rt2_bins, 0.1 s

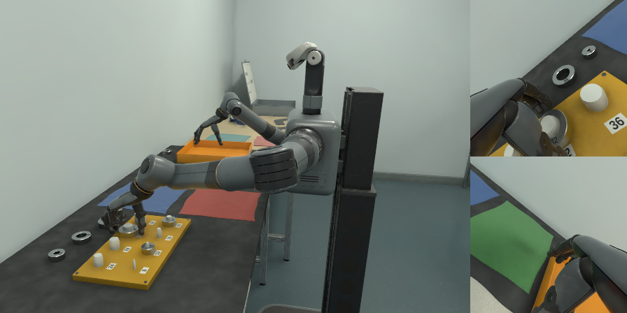R 503 -348 127, 0 0 -100, 100 0 0, 96, tips 17 -13 122, 29 106 123, 6 107 125, -18 107 121. L 561 361 34, 1 0 -100, -100 -2 -1, 69, tips 17 -3 124, 27 -88 125, 6 -88 125, -13 -40 64. Base. Camera 91 1200 523, 17 -94 -28, -98 -18 2

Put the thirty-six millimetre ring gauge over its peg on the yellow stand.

0 128 128 128 128 128 128 0 128 128 128 128 128 128 128 128 128 128 128 128 128 128 128 128 128 128 77 128 128 128 128 128 128 128 128 128 128 128 128 128 128 128
